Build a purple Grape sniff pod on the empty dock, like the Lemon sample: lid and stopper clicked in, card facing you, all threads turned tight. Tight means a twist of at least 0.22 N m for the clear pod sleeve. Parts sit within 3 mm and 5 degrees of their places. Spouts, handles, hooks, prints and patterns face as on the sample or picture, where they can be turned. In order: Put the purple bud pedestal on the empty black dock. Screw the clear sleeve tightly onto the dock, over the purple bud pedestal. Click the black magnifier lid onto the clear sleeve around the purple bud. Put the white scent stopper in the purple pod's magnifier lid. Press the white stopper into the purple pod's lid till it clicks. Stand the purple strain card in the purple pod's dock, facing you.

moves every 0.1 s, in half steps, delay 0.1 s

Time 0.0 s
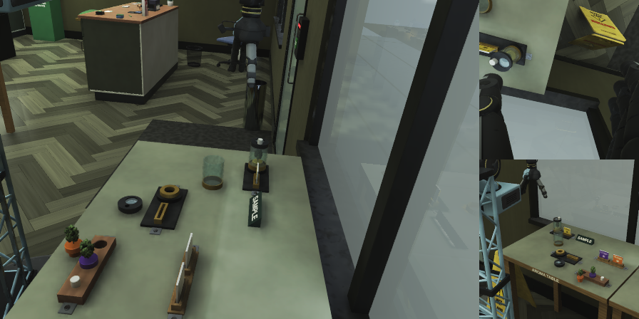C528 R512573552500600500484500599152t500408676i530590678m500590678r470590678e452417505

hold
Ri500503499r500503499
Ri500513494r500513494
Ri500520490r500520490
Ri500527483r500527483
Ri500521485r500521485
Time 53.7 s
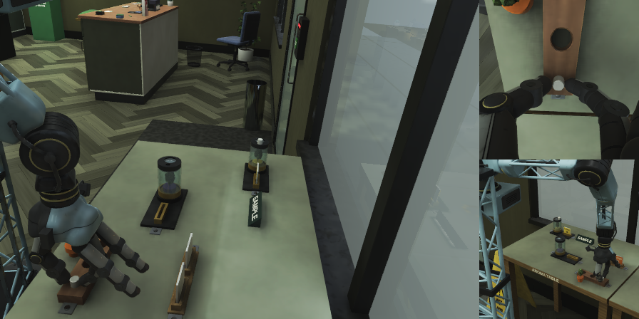C528 R434632378500600500600500495016t500478676i530621660m500518678r470622659e364472361

Rt500501500m500496499
Rt500506497i500501499m500488495r500499500
Rt500512495i500497502m500481491r500495504
Rt500514494i500493505m500479490r500492506
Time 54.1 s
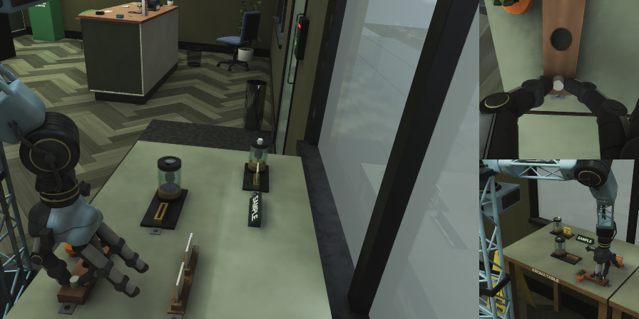C528 R434632378500600500600500495013t500480676i530620661m500516678r470620661e364472361

Ri500493505m500479491r500494505
Ri500496503r500496503
R500496500i500499500r500498501
R501492502i500501499
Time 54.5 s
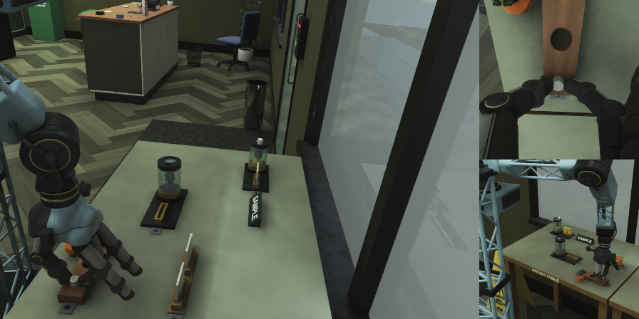C528 R434632378500600500600500495012t500481675i530607671m500515677r470610669e364472361

R501480502r500498501
R500466504i500503498r500495503
R508454525e497464504
R520448553r500495503e510464506
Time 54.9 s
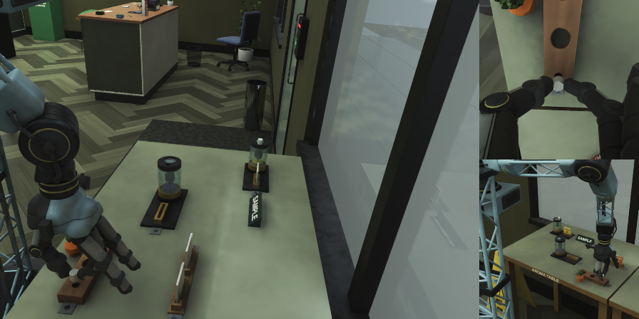C528 R434627379500600500600500495012t500481675i530604673m500515678r470606671e364469362

R531448583e534466510
R540450605e551470512
R544458617e561480514
R544462617r500498501e565488517
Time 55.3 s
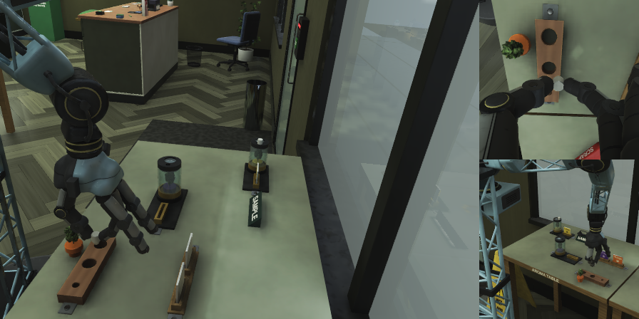C528 R441616397500600499600500495012t500481675i530604673m500515678r470603673e369462363

R544464617e571494520
R546464620e573498521
R544468621e577502524
R544470621e582506528
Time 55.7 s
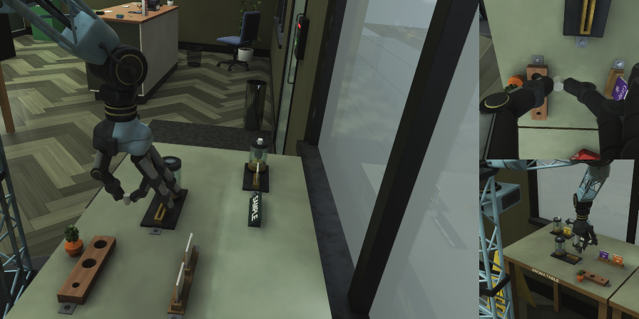C528 R450609422500600499600500494012t500481675i530604673m500515678r470601674e384460367

R546474620e586508533
R545476619e585514535
R540482605
R535488590
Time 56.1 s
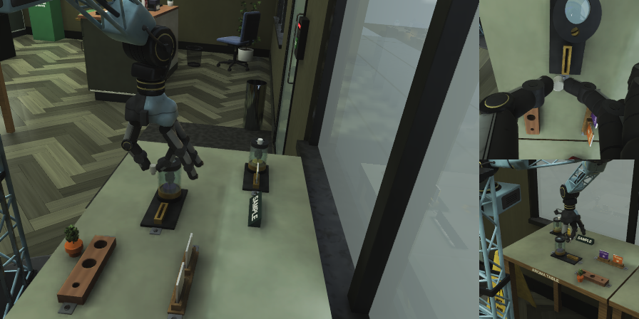C528 R459604447500600499600500495011t500481675i530604673m500515678r470601674e402462374

R525496568
R517502547e532516515
R508506525
R502508513502500499500
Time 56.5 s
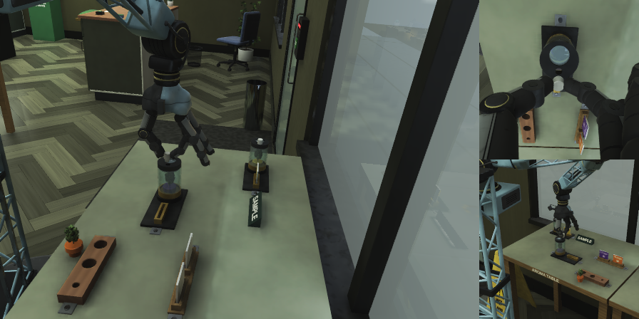C528 R464603460500600499600500495011t500481675i530604673m500515678r470601674e414464381

hold
R500502500
hold
hold
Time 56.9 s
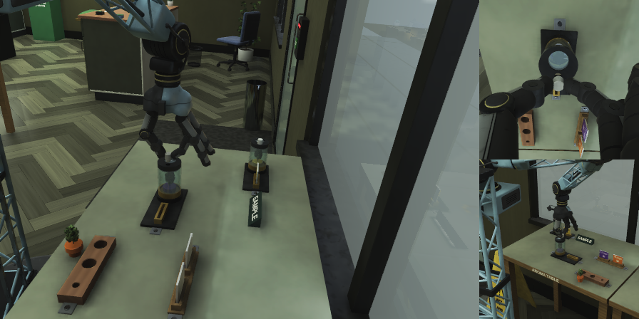C528 R464604460500600500600500495011t500481675i530604673m500515678r470601674e415466381

hold
R500504500
R500508500
R500510500
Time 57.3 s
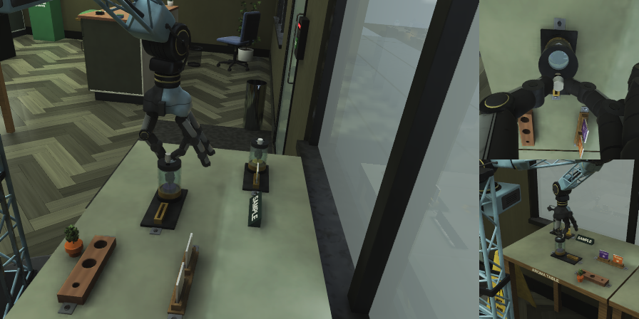C528 R464604460500600500600500495011t500481675i530604673m500515678r470601674e415466381

R498510501
R498510501
R500510500
R500510500
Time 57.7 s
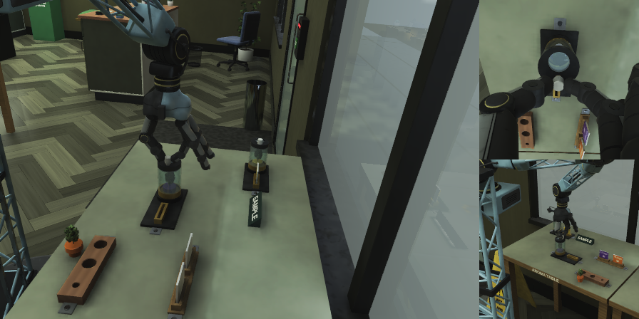C528 R464607460500600500600500495011t500481675i530604673m500515678r470601674e416467381

R500510500
R500506500
R500500500
hold
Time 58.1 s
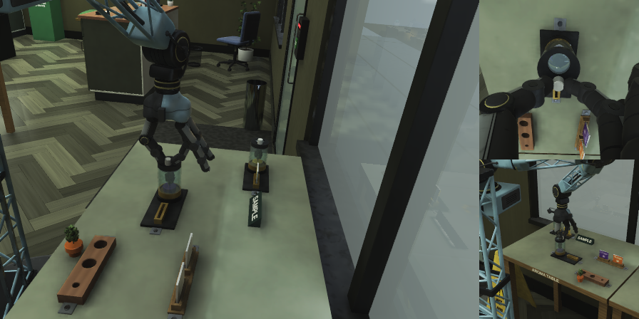C528 R464608460500600500600500495011t500481675i530604673m500515677r470601674e416468381

hold
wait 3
Ri500504497m500480491r500498500
Rt500506498i500502499m500490496r500499500
R500502500t500499500i500501500m500499500r500501500
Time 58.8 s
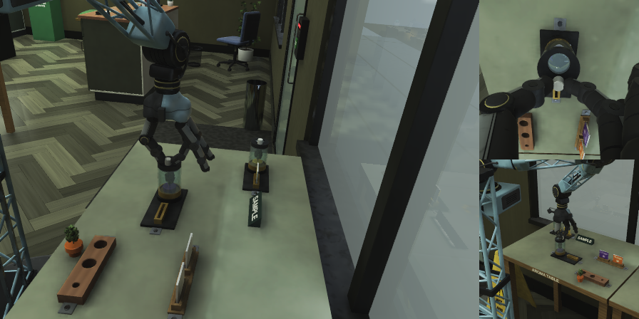C528 R464608460500600500600500495012t500481675i530604673m500515678r470599674e416468381

Rm500501500
hold
Rt500499500m500501500
Rt500498500i500502499m500502500r500501499
Rt500495500i500504497m500506500r500504497
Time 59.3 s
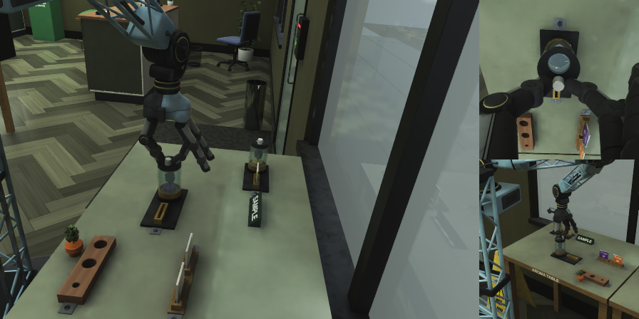C528 R464608460500600500600500495015t500479675i530604673m500517678r470601674e416468381

Rt500494500i500512492m500507500r500512492
Rt500494500i500514490m500505500r500515490
Rt500495501i500514489m500502500r500515489
R500498500r500512491
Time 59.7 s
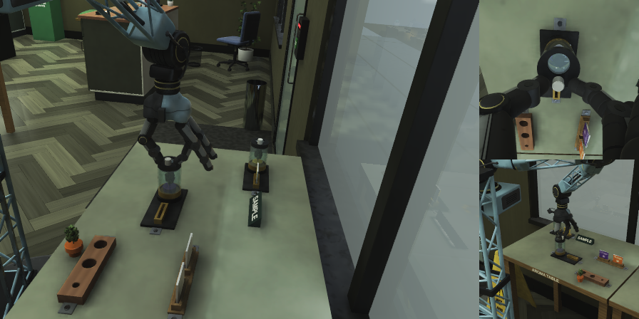C528 R464608460500600500600500495027t500474675i530614666m500524678r470611667e416468381

R500480500t500499501i500505496r500508493
R502462499i500505496
R513464500t500502500i500505496r500501499
R529482499t500503500e505490504
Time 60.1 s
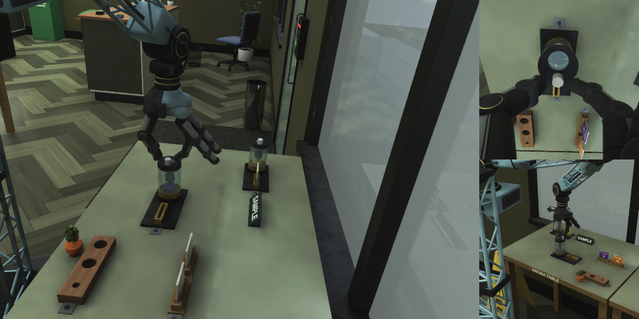C528 R464604460500600500600500495029t500471676i530622660m500524678r470621660e416465382

R533498499r500503497e509506504
R527506500i500501499r500504496
R513510500r500505496
R504516500r500503497
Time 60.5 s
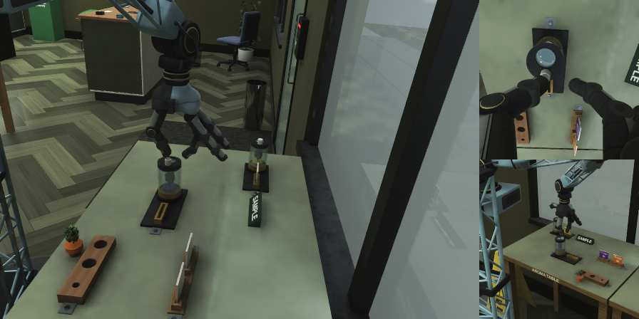C528 R470602460500600500600500495027t500474676i530624657m500524678r470620661e417464383

R502520499r500503497
R502524499
R502532499
R502538499t500499501
